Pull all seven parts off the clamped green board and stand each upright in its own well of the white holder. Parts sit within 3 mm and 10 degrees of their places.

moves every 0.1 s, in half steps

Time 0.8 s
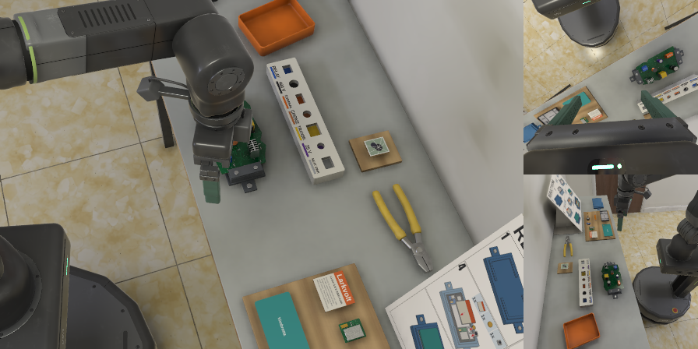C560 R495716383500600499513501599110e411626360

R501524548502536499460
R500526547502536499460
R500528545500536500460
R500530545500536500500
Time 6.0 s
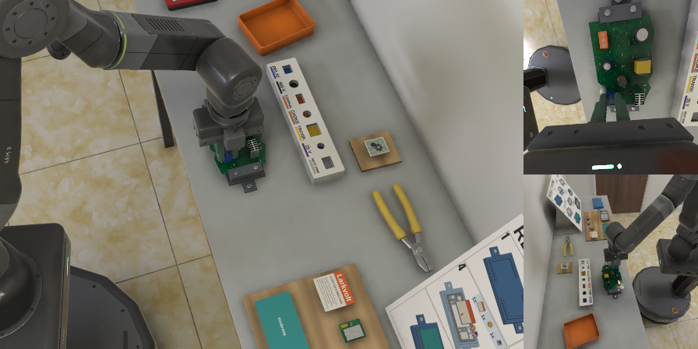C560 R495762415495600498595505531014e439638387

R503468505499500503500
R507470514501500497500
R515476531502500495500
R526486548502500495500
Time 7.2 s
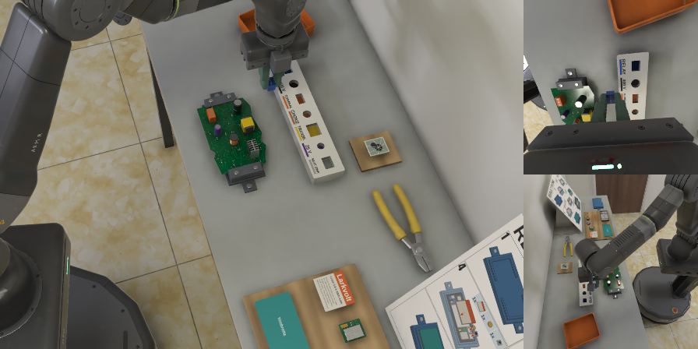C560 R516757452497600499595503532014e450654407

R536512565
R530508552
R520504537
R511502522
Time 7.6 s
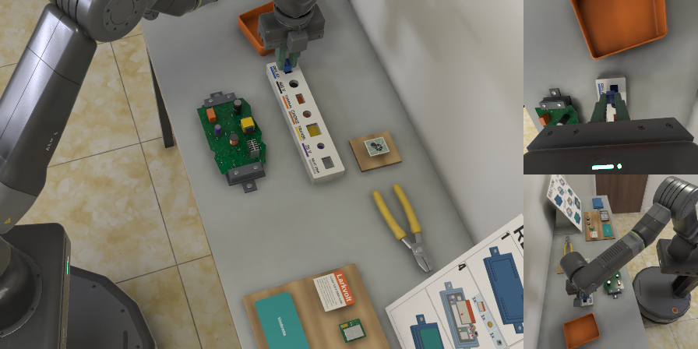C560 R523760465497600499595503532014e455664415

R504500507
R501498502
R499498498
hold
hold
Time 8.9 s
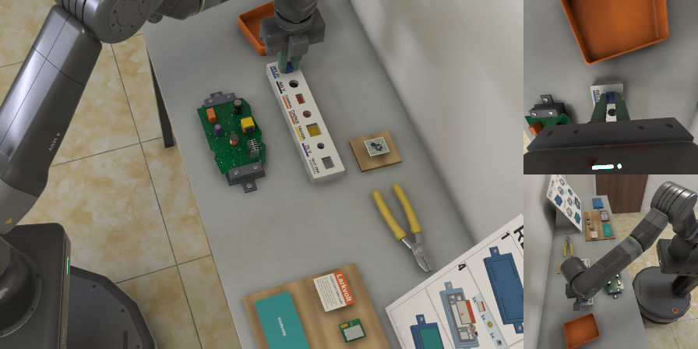C560 R523765466498600499595502532014e456666417

hold
hold
R498500496500500500513
hold
hold
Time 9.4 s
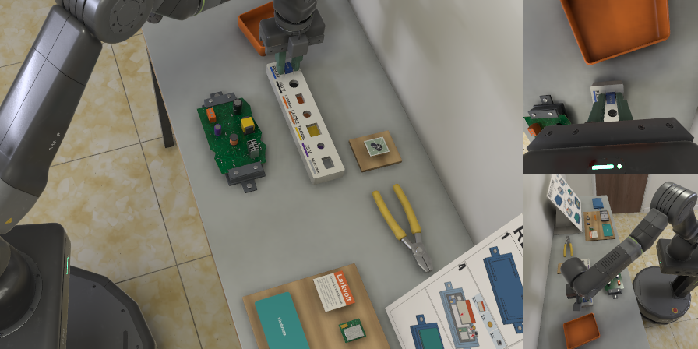C560 R523765466498600499595502532027e456667417

hold
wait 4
R499490498
R499478498503500496500
R491464491
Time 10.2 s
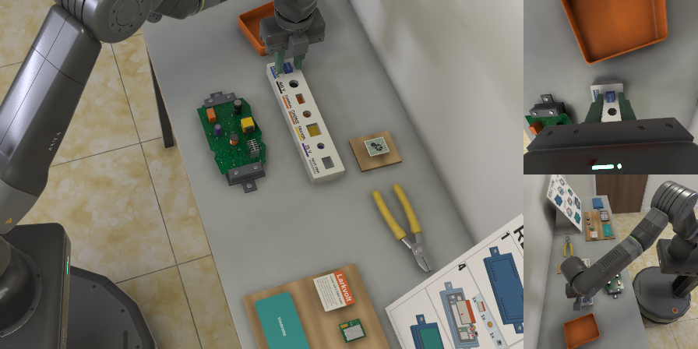C560 R523763466499600500595501532027e456665416

R480456481
R468462467
R456474455
R446486444
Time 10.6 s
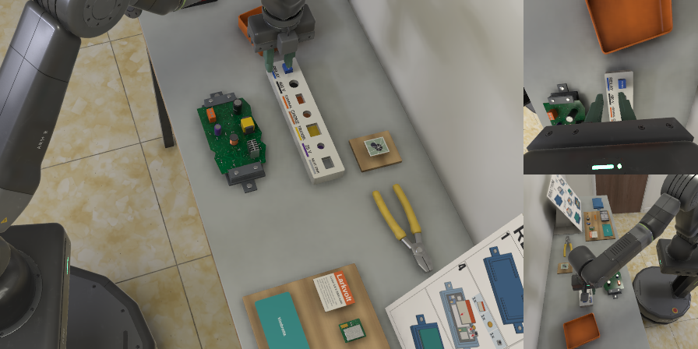C560 R517756459500600500595500532027e450656410

R441494438
R441498438
R445498442
R455498453
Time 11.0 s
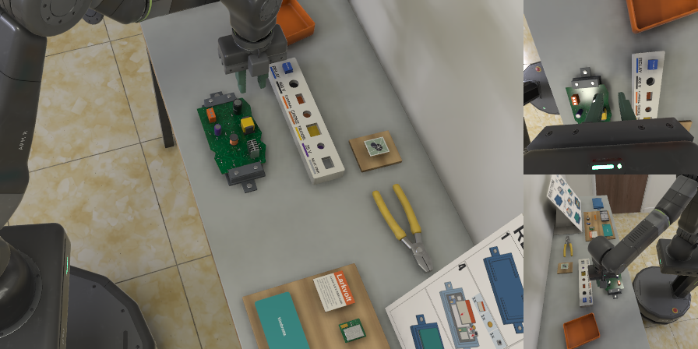C560 R504756446500600501595500532027e441645401

R465500466
R479506479
R490514489
R496524495
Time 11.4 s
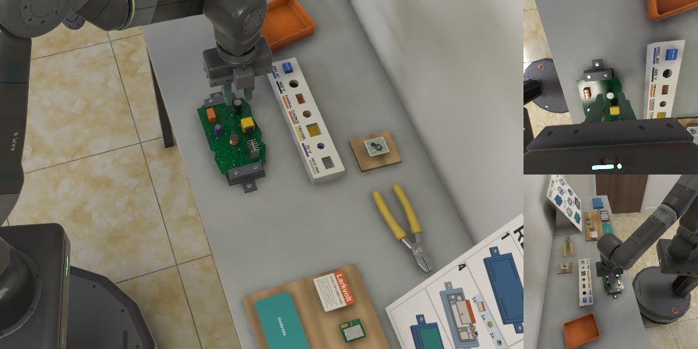C560 R500757441500600500595500532027e439643398

R498532496
R499528498
R499518498
hold
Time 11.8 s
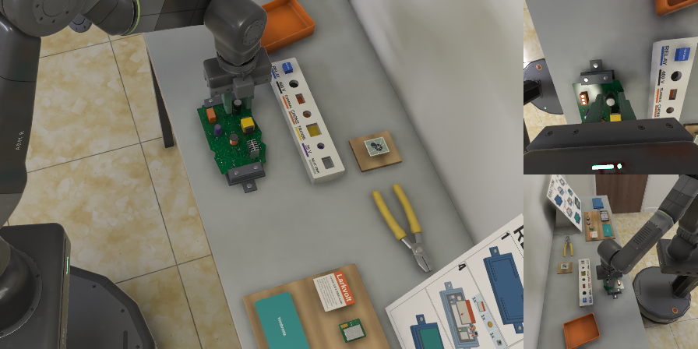C560 R499763441500600500595500532027e441645400

R499500498
hold
hold
R499498498500500500473
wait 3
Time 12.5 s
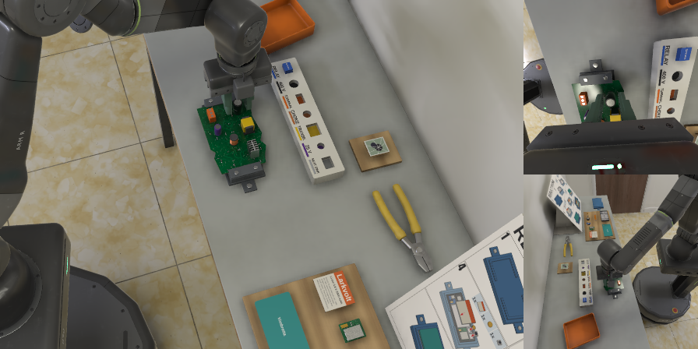C560 R500764441500600500595500532027e441645401

hold
hold
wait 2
R499494498498500505500
R499488498496500511500
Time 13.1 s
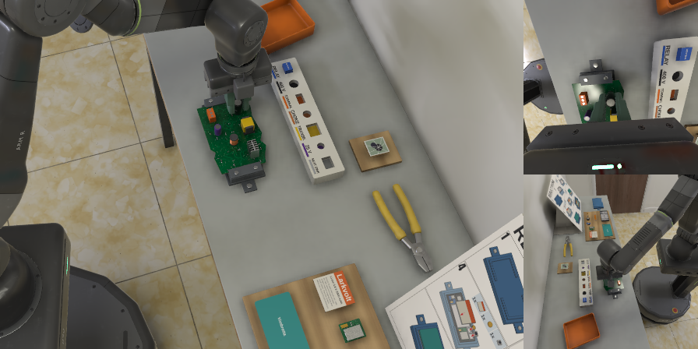C560 R500764441499600500595502532016e442646401

R499476498496500511500
R502466499497500508500
R506476504499500503500
R516488510501500497500
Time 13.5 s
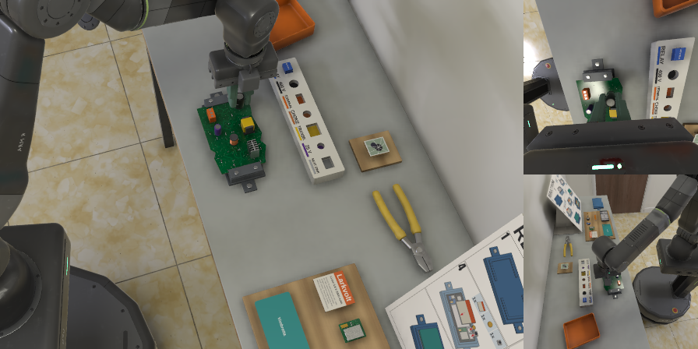C560 R500759441493600498594507532016e442646400

R534496519502500495500
R552500530503500492500
R569502540
R577502545502500495500
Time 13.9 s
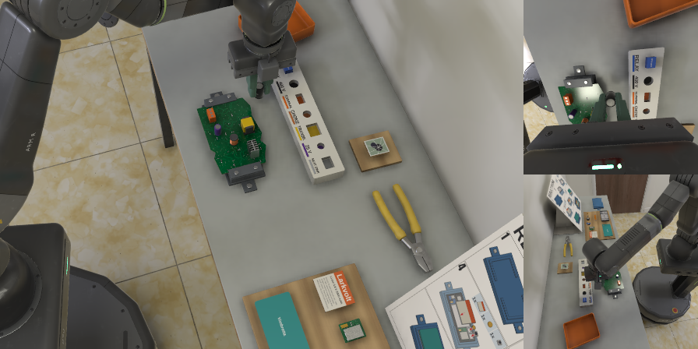C560 R511759448497600499595503532016e448651405

R571502541
R559500534
R540500523
R524500513
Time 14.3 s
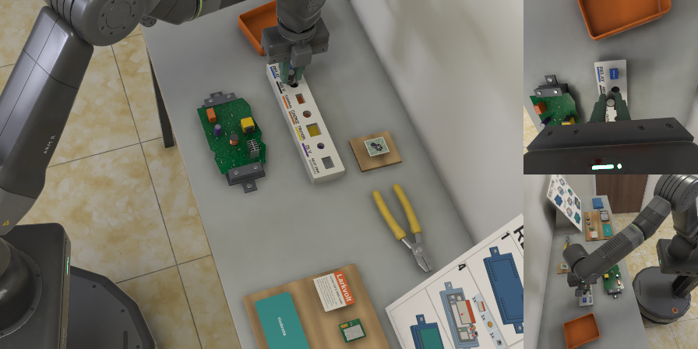C560 R525760456499600499595502532016e456661410

hold
R500498500
hold
hold
R499504498
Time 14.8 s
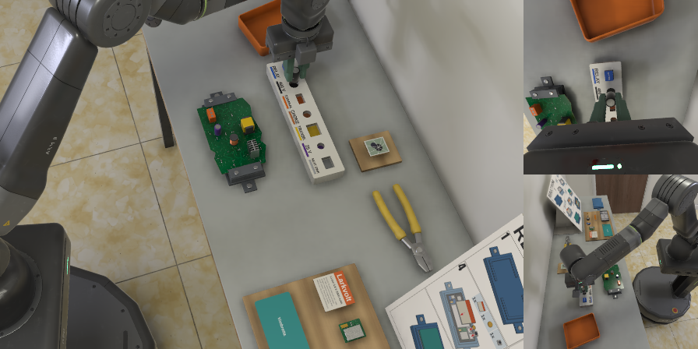C560 R526760457499600499595501532016e456662411

R499508498501500502500
R499512498
R499512498
R499512498
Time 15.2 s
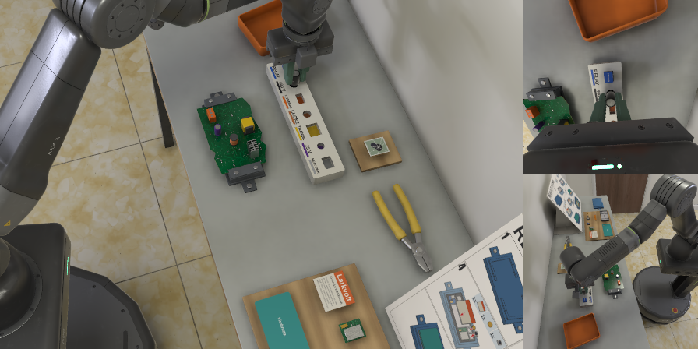C560 R526762457498600500595502532016e457663412

R499510498
R496508497
R496504497
hold
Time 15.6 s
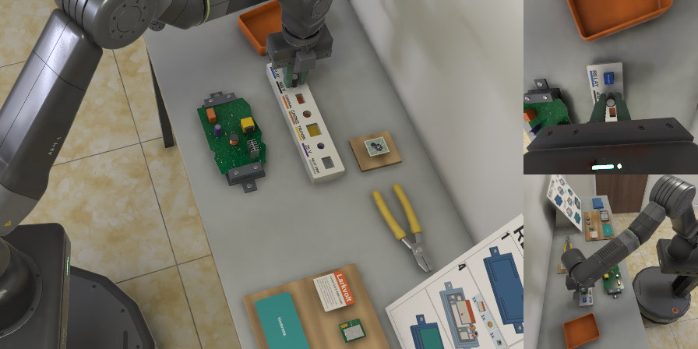C560 R526764457498600500595502532016e458664412

R499500498
hold
hold
R499500498500500500510
R499500498500500500507
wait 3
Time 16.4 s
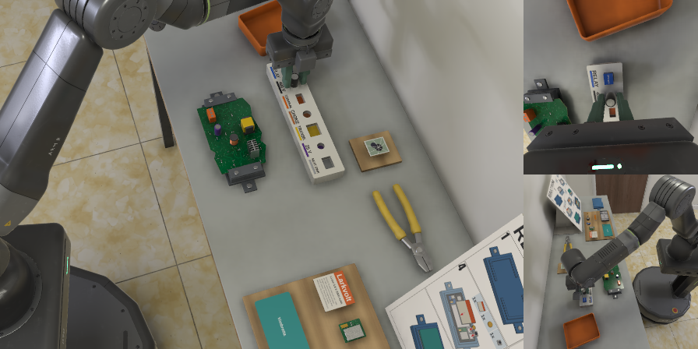C560 R526765457498600499595502532023e458664412

hold
hold
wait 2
R499488498501500497500
R499476498500500496500
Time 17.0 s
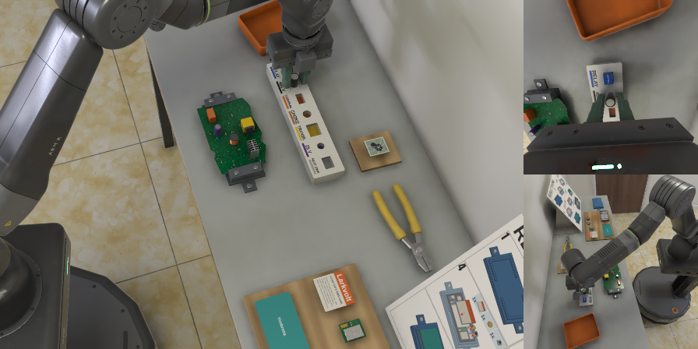C560 R526764457499600500595501532023e458663412

R496462497501500497500
R493454495
R479460488
R462474481
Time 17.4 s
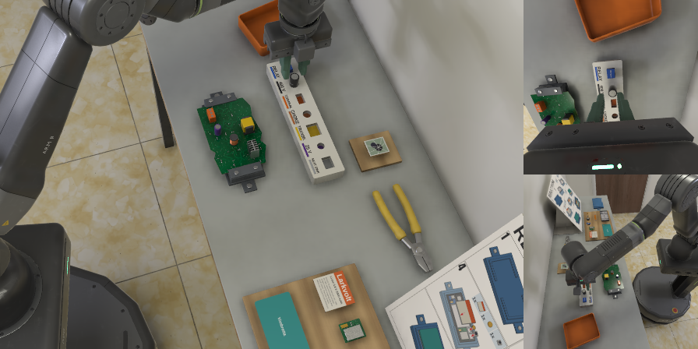C560 R524756456500600500595500532023e454658409

R441484471
R423494460
R408498454
R404498449
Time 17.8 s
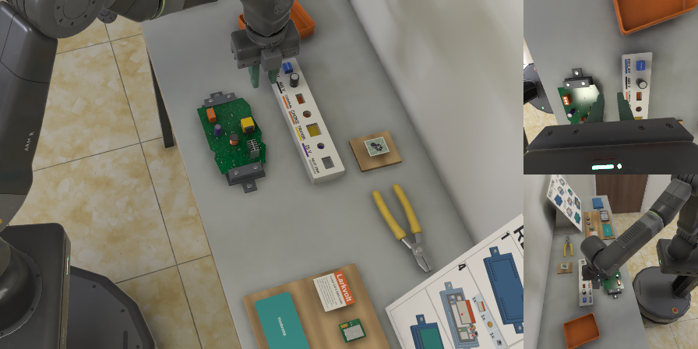C560 R509754448500600500595500532023e444647402

R407502452
R416510456
R432520466
R453528476
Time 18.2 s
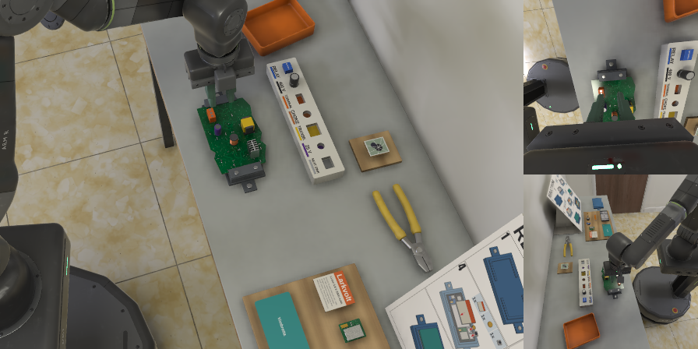C560 R491757439500600500595500532023e433639395

R475532485
R490530494
R496522497
R499514498
